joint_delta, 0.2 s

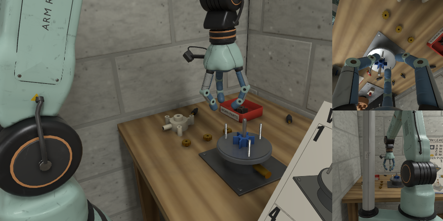R joints -27 7 112 -6 54 13, 364 181 154, 1 -1 -100, 96 30 0, 40, tips 0 -28 147, 24 14 146, -24 14 147. Torso joints 264. Base. Camera 119 -375 421, 16 89 -42, 97 -21 -9

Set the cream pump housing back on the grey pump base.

R427525504492476519500t500500500i500500500m500500500 B500500500
